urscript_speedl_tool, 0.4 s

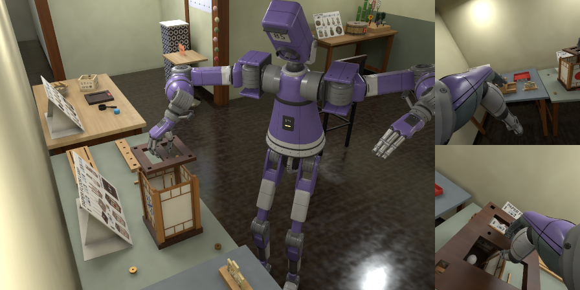R -228 734 1193, 0 100 -1, -88 0 -48, 26, tips 15 26 124, 24 67 125, 6 68 125, -10 42 56. L 526 605 992, -41 91 4, 64 26 72, 96, tips 15 12 123, 21 -106 124, 4 -106 125, -13 -107 122. Base. Camera 1095, -1 51 86, 100 2 0

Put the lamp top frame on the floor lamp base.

speedl(in_tool([0.072, 0.009, 0.069, 0.00, 0.00, 0.00]), a=5) # right
rq_move(224) # right
set_thumb([0.000, 0.000, 0.000]) # right
set_index([0.000, 0.000, 0.000]) # right
set_middle([0.000, 0.000, 0.000]) # right
set_ring([0.000, 0.000, 0.000]) # right
speedl(in_tool([0.000, 0.000, 0.000, 0.00, 0.00, 0.00]), a=5) # left
rq_move(0) # left
set_thumb([0.000, 0.000, 0.000]) # left
set_index([0.000, 0.000, 0.000]) # left
set_middle([0.000, 0.000, 0.000]) # left
set_ring([0.000, 0.000, 0.000]) # left
set_base([0.000, 0.000, 0.000])
